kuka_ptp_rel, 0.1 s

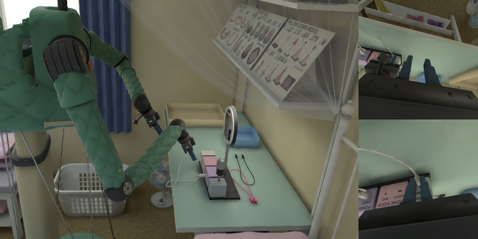R joints 16 10 -47 101 -5 -88 55, 674 54 55, 47 -6 -88, 13 99 0, 11. L joints 48 58 -93 136 13 -74 83, 507 187 154, 52 -7 -85, 13 99 0, 28. Torso joints 873. Base. Camera 213 -1445 959, 22 89 -40, 98 -22 5

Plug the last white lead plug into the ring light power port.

R: PTP_REL {A1 0.13, A2 -0.03, A3 0.10, A4 -0.20, A5 0.10, A6 0.10, A7 -0.09}
R: GRIP(0.0)
